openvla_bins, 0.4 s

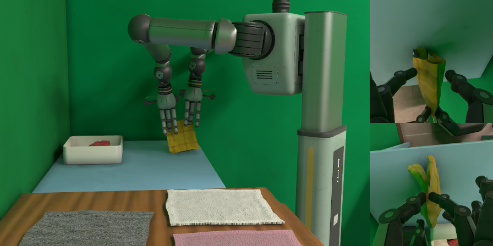R 19 -8 1976, -13 98 13, 9 14 -99, 0, tips 0 -16 145, 23 77 145, 0 2 146, -23 77 145. L -67 9 1970, 9 91 39, -11 -38 92, 46, tips 0 32 145, 23 -101 130, 0 -31 146, -23 -101 131. Base. Camera 425, 0 -99 -15

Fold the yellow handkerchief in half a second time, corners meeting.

128 128 128 128 128 128 0 128 128 128 128 128 128 128 128 128 128 128 128 128 128 128 123 128 128 83 128 125 128 128 128 128 128 130 128 128 128 128 128 128 128
